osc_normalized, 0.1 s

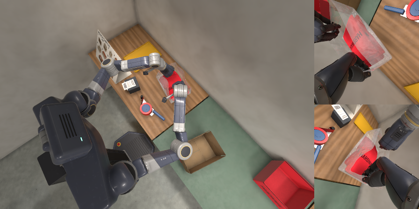R 605 -4 367, 27 -28 -92, 27 94 -20, 0, tips 15 40 125, 22 50 125, 4 48 126, -12 47 121, -28 49 109. L 649 199 367, 49 53 -69, -12 82 55, 0, tips 15 -41 125, 20 -52 126, 5 -48 126, -13 -48 122, -28 -49 109. Base. Camera 273 -251 1266, 17 29 -94, 80 -60 -4

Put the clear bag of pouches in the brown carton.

[-0.002, -0.007, 0.001, 0.000, 0.000, 0.000, 1.00, 0.000, 0.000, 0.000, 0.000, 0.000, 0.000, 0.000, 0.000, 0.000, 0.000, 0.000, 0.000, 0.000, 0.000, 0.000, -0.002, -0.007, 0.002, 0.000, 0.000, 0.000, 1.00, 0.000, 0.000, 0.000, 0.000, 0.000, 0.000, 0.000, 0.000, 0.000, 0.000, 0.000, 0.000, 0.000, 0.000, 0.000, 0.000, -0.035, -0.003]
